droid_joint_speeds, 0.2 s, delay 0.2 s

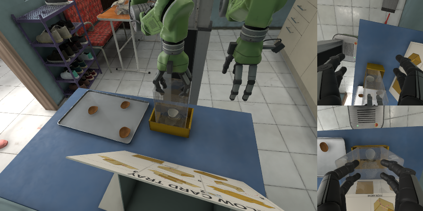R joints -35 -7 37 85 115 153 61, 400 29 186, 1 1 -100, 1 100 1, 49, tips 18 -33 147, 18 33 146, -18 33 147, -18 -33 147. L joints 6 -43 67 92 115 154 -62, 356 227 216, 0 0 -100, 99 15 0, 120, tips 19 68 146, 18 -68 147, -18 -68 147, -18 68 146. Torso joints 827. Base. Camera 814 107 555, -65 -21 -73, -26 97 -5

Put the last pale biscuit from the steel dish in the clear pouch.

[0.31, -0.55, 1.14, -0.59, 0.01, 0.00, -0.30, 0.61, 0.000, 0.000, 0.000, 0.000, 0.000, 0.000, 0.000, 0.000, 0.000, 0.000, 0.000, 0.000, 0.00, 0.00, 0.00, 0.00, 0.00, 0.00, 0.00, 0.05, 0.000, 0.000, 0.000, 0.000, 0.000, 0.000, 0.000, 0.000, 0.000, 0.000, 0.000, 0.000, -0.001, 0.000, 0.000, 0.00]
